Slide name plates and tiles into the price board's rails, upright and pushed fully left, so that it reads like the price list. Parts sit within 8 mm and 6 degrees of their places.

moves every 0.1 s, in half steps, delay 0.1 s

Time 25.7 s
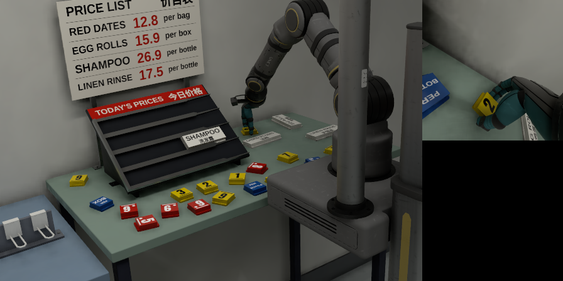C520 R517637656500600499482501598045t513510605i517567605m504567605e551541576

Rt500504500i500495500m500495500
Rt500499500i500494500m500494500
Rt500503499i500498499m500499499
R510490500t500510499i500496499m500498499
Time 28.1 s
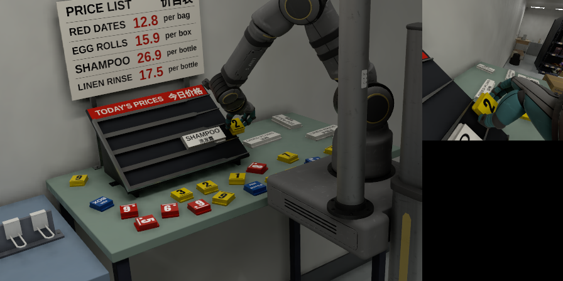C520 R506615605469582548584500554035t513514604i518562605m504562605e543524528

hold
hold
R501498504
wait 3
R496510509500500502500
R492522515
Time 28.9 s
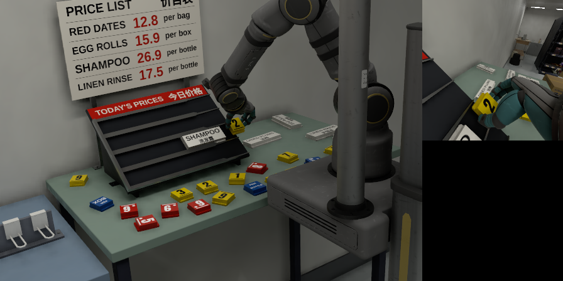C520 R506614605469582548584500554035t513514604i518562605m504562605e543524528

R487522511e468518494
R484514500
R473508485
R463504475
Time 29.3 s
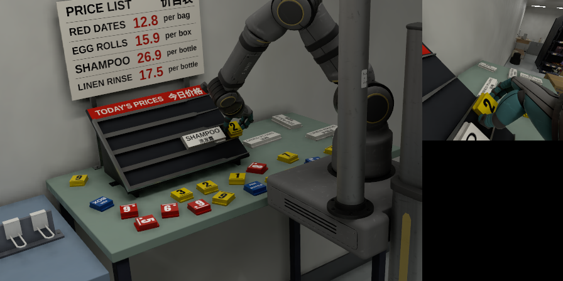C520 R504618606469582548584500554035t513514604i518562605m504562605e538527528

R454506470498500500500
R450504467496500499500
R448504469
R450502469
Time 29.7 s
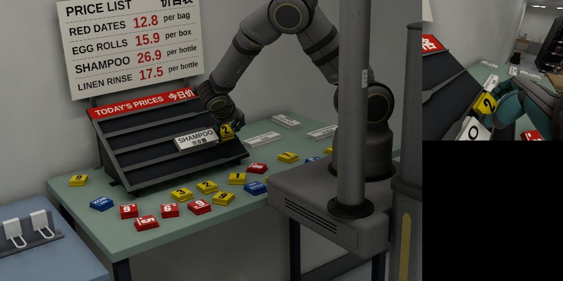C520 R498618602469582548584500554035t513514604i518562605m504562605e536528527

R462502479500500500500
hold
hold
hold
